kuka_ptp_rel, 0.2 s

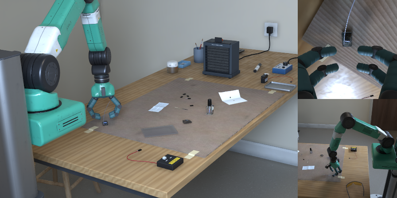R joints -16 52 109 -7 24 69, 482 106 33, -8 -8 -99, 69 -72 0, 34, tips 18 -25 131, 18 25 130, -18 25 131, -18 -25 131. Torso joints 804. Camera -916 -1122 752, 77 55 -33, 57 -82 -4

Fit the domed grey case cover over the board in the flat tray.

PTP_REL {A1 0.49, A2 -2.28, A3 0.13, A4 0.07, A5 2.06, A6 -2.16}
